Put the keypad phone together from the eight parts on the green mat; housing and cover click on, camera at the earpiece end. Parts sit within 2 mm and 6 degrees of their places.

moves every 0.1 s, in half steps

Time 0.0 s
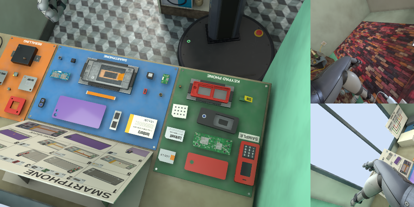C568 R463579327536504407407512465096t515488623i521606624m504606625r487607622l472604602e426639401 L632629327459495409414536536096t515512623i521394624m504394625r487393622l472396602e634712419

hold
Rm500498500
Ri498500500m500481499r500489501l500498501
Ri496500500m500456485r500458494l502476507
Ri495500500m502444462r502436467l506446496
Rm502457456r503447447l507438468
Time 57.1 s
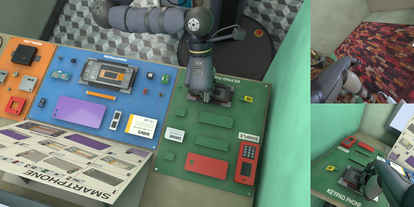C568 R518697332524597490472497404000t520541601i520556602m506543567r490540560l479540554e442674392 L632629328459495409414536536096t515512623i521394624m504394625r487393622l472396602e634712419

Rt498494504i499504505m500501498
R500546504t498493504i499505505m500501500r499502499
Rt498493505m500500502r499501501l500500501
Ri498506505m500500503r500500503l500499502
Rm500500503r500499503l500499503
Rm500500503r500499503l501499503
Rt498492505m500500503r500499503
Rm500500503l501500502
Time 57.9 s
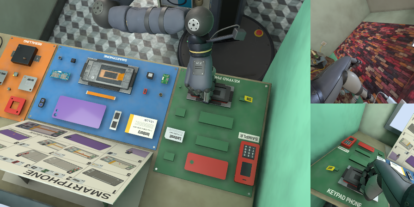C568 R519697332524597490472497404000t520540601i519556602m506544570r490540563l479540556e442674392 L632629328459495409414536536096t515512623i521394624m504394625r487393622l472396602e634712419

Rr500500502
Rm500500502l500500501
R498506496503500501500
R500512500505500502500t498491506i498507506m500500502r500500501l500499501
R499512503t498493504i498506504m500500502r500500502l500500502
R500498509i499506504l500500502
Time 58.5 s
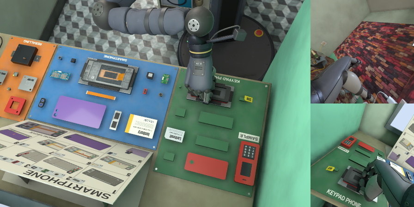C568 R519697332524597492472499404001t519535604i519559605m506544573r490541564l479539558e443673391 L632629327459495409414536536096t515512623i521394624m504394625r487393622l472396602e634712418

R500482504t499494503i499506503m500500501
R504474498t499495502i499505502
R517474498500498500500t500498500i500502500
R538480496501494502500i500500499
R554486490502490504500t500501499i500499499
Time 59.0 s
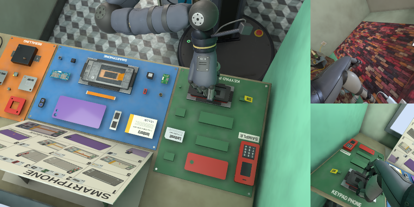C568 R522691332523597494474500403010t517529607i518565608m506544574r490541566l478540559e447673386 L632629328459495409414536536096t515512623i521394624m504394625r487393622l472396602e634712418

R560494489500488504500t500501500i500499500
R560500489500490504500
R560502489500490504500e549500464
R558508490502488504500e545502470
R554518492501488502500e541506479
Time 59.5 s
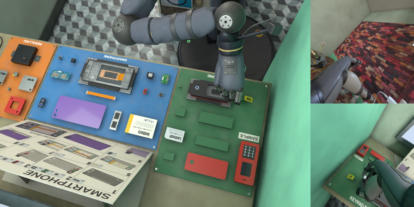C568 R539691329519598497485500401009t517530607i518564608m506544574r490541566l478540559e461674376 L632629327459495409414536536096t515512623i521394624m504394625r487393622l472396602e634712419

R544526493499490503500
R525528496499490503500
R511524499501492502500
R503516501
R500508500
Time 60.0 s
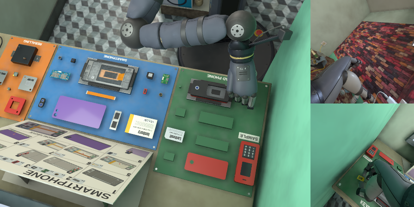C568 R545697328517598499492500400009t517530607i518564608m506544574r490541566l478540559e465676375 L632629327459495409414536536096t515512623i521394624m504394625r487393622l472396602e634712419

R500504500
hold
hold
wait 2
R499506494
R499512489
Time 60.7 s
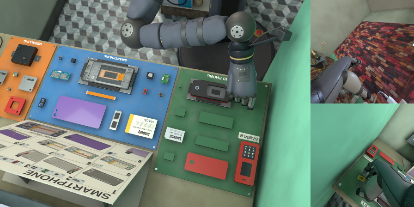C568 R545698327517598499492500400009t517530607i518564608m506544574r490541566l478540559e465676375 L632629327459495409414536536096t515512623i521394624m504394625r487393622l472396602e634712419

R498516492
R500516496
R499512498
R500508500
hold
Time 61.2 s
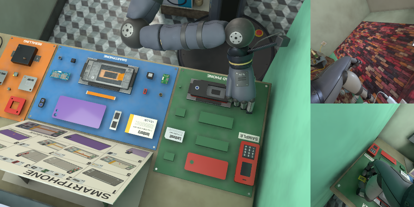C568 R545701326517598499492500400009t517530606i518564608m506544574r490541566l478540559e465678376 L632629327459495409414536536096t515512623i521394624m504394625r487393622l472396602e634712419

hold
Rt500503500i500496500
Rt500504500i500495500
Ri501495500
Rt500503500i501495500
Rt500499499i500499499
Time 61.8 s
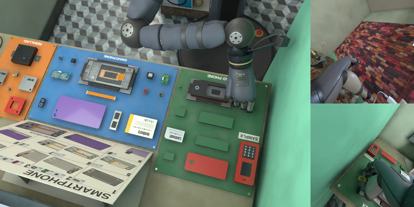C568 R545701326517598499492500400003t518533607i518560608m506544574r490541566l478540559e465678376 L632629327459495409414536536096t515512623i521394624m504394625r487393622l472396602e634712419

Ri500499499m500500499r500500499l500500499
Rm500500498r500500498l501500498
Rt500502500i500498500m500500497r500500497
Rl501500498
Rm500500498
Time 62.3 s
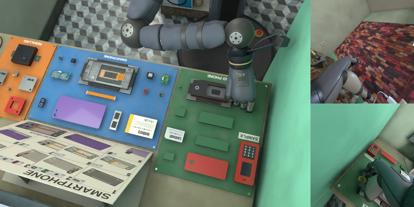C568 R545702326517598499492500400004t517532606i518559608m507544571r490541563l479540558e465678376 L632629327459495409414536536096t515512623i521394624m504394625r487393622l472396602e634712419

Rr500500499l500500499
hold
R502500499
R504500498499500498500
R504500498500500496500
R504502498499500494500t500500499m500500501r500500501l500500501
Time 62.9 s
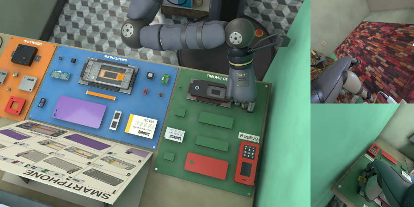C568 R546701326520598499492500400003t517533606i518559608m507544570r490541562l479540556e465678376 L632629327459495409414536536096t515512623i521394624m504394625r487393622l472396602e634712419

R504502498499500494500
R504500500499500494500t500501500
R504500500500500496500
R504500498500500496500
R502500499
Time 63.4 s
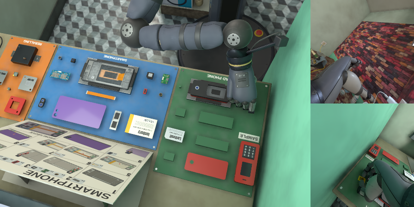C568 R547701325524597498492500400002t517533606i518558608m507544571r490541563l479540557e464679377 L632629327459495409414536536096t515512623i521394624m504394625r487393622l472396602e634712419

hold
hold
R500496500m500500501
R500488500
R500478500500504500500
R498470501500508500500
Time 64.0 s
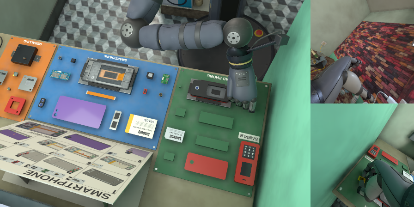C568 R547699325524597498491500400002t517533606i518558608m507544572r490541563l479540557e464678376 L632629327459495409414536536096t515512623i521394624m504394625r487393622l472396602e634712419

R487464505500508500500
R472462508500508500500e485482497
R457470509500510500500r500500501e469480505
R447482511500510500500
R444494513500510500500
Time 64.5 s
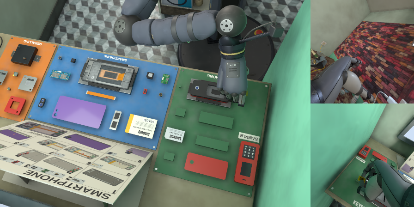C568 R538691327524597495482500402002t517533606i518558608m507544572r490540564l479540557e459674377 L632629327459495409414536536096t515512623i521394624m504394625r487393622l472396602e634712419

R444500513500510500500
R443504511500508500500
R447508511500508500500
R457514509502510499500
R470518507503510501500
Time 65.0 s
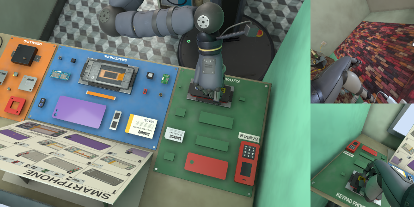C568 R524692331524597493473500404002t517533606i518558608m507544572r490540564l479540557e448674386 L632629327459495409414536536096t515512623i521394624m504394625r487393622l472396602e634712419

R484516504501508502500
R495514503
R498510501500502500500
hold
R500502500
